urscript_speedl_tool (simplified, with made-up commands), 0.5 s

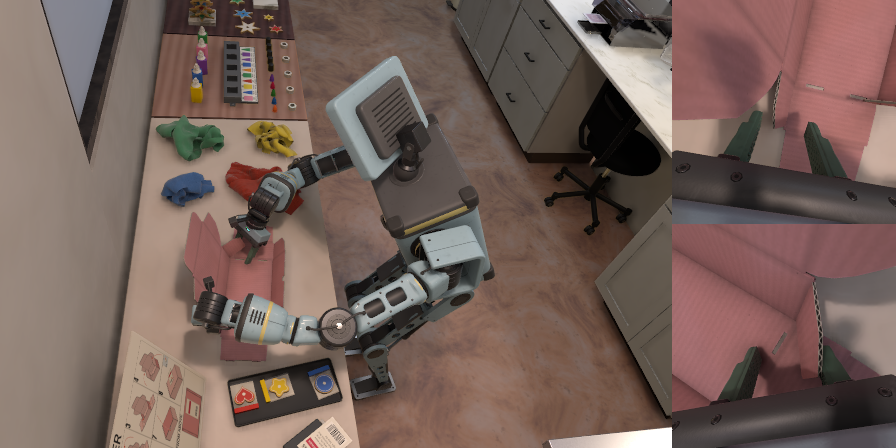R -121 1365 1025, -30 90 -31, -71 0 70, 56. L -156 1315 745, -1 93 36, 100 0 4, 50. Base. Camera 1382, 10 75 65, 99 -13 0

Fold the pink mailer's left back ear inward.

right: speedl(in_tool([0.000, 0.000, 0.000, 0.00, 0.00, 0.00]), a=5)
right: rq_move(124)
left: speedl(in_tool([0.023, 0.108, 0.051, 0.00, -0.03, -0.01]), a=5)
left: rq_move(168)
set_base([0.000, 0.000, 0.000])
